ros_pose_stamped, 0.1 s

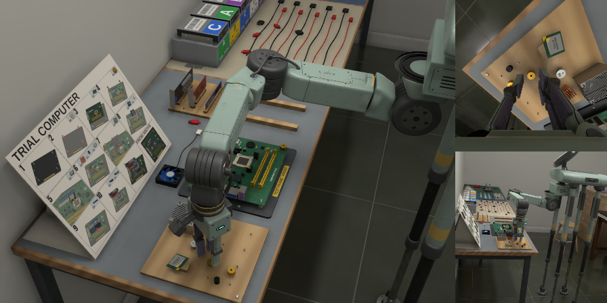R 577 443 44, 0 0 -100, 80 -60 0, 28. Base. Camera 302 1089 936, 26 -71 -65, -94 -33 -1
pose: {position: {x: 0.5765, y: 0.4428, z: 0.0437}, orientation: {x: 0.896, y: 0.445, z: 0.001, w: 0.000}}
gripper: {position: 0.0282}
base: {forward: 0.0000, left: 0.0000, turn_left: 0.000}

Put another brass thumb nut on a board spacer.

pose: {position: {x: 0.5765, y: 0.4427, z: 0.0306}, orientation: {x: 0.896, y: 0.445, z: 0.001, w: 0.000}}
base: {forward: -0.0001, left: 0.0002, turn_left: 0.000}
